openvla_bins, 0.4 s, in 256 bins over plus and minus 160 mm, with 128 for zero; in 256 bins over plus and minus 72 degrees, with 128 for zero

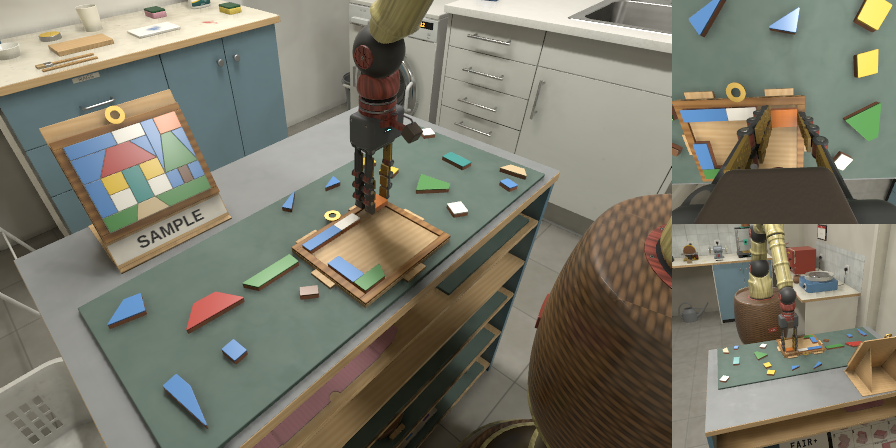R 77 -57 840, 4 77 63, 72 -46 52, 42. Camera 545, -4 -77 -63

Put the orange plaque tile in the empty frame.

129 133 133 128 128 128 75
